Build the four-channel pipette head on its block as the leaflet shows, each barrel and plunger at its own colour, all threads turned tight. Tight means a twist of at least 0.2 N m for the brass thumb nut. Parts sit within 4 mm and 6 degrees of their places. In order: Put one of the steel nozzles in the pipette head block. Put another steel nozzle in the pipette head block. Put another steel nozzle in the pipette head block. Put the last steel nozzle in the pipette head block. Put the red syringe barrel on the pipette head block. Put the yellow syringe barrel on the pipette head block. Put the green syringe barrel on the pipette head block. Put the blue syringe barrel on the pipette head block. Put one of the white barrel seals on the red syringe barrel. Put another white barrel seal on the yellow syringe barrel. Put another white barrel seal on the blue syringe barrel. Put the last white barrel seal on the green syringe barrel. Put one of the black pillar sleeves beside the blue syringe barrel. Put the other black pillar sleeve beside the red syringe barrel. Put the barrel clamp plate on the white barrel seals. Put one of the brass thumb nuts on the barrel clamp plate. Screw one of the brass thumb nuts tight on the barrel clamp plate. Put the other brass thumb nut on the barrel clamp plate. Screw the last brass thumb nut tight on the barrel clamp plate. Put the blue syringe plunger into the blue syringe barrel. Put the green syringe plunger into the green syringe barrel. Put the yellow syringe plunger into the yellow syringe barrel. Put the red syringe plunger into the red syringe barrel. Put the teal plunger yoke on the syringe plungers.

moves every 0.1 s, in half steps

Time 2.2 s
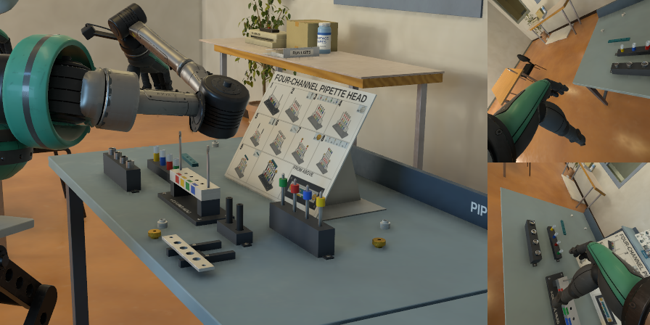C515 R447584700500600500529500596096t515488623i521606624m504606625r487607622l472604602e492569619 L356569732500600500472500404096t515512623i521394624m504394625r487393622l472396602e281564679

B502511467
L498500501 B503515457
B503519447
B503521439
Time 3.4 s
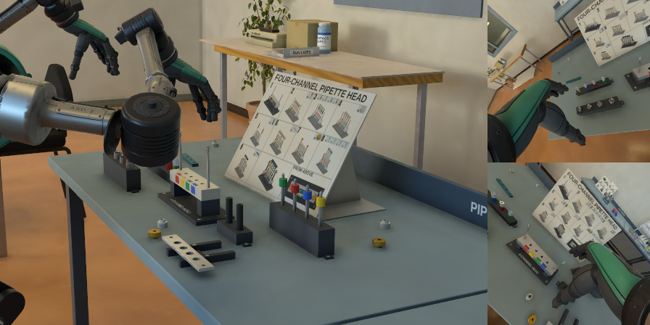C515 R473584657500600500578500563096t515488623i521606624m504606625r487607622l472604602e467569566 L415569735500600500423500436096t515512623i521394624m504394625r487393622l472396602e322564730

B505524430
B504522436
B503519444
B502516452
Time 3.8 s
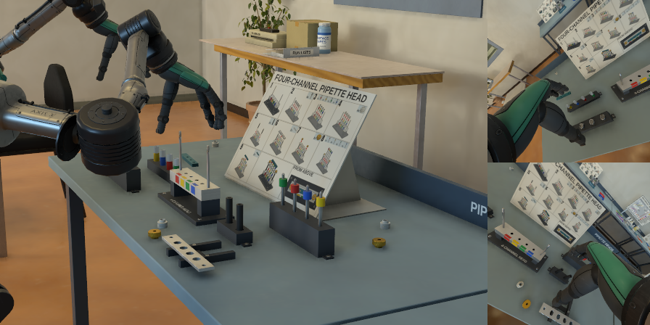C515 R476584642500600500588500548096t515488623i521606624m504606625r487607622l472604602e452569553 L433569729500600500413500451096t515512623i521394624m504394625r487393622l472396602e341564742

R498498498 B502512463
B502509473
B501505485
hold
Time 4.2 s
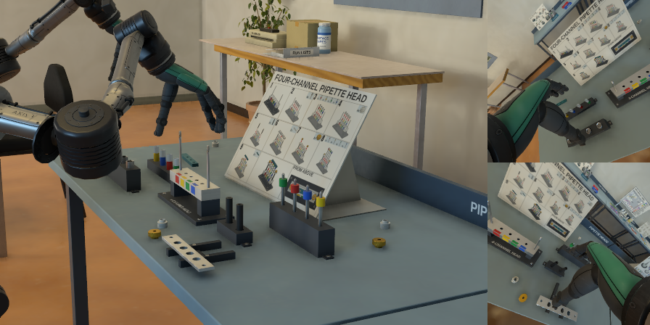C515 R476584636500600500591500542096t515488623i521606624m504606625r487607622l472604602e445569547 L439569726500600500410500457096t515512623i521394624m504394625r487393622l472396602e350564745

hold
hold
hold
hold
